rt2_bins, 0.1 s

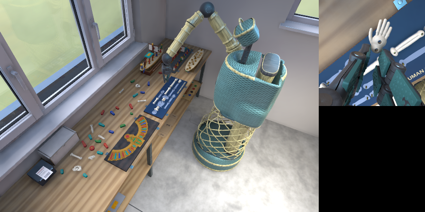R 636 78 102, 0 0 -100, -84 -55 0, 16. Base. Camera 42 1448 1348, 29 -61 -73, -90 -44 1

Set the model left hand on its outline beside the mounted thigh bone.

0 127 140 125 129 129 113 226 128 128 128
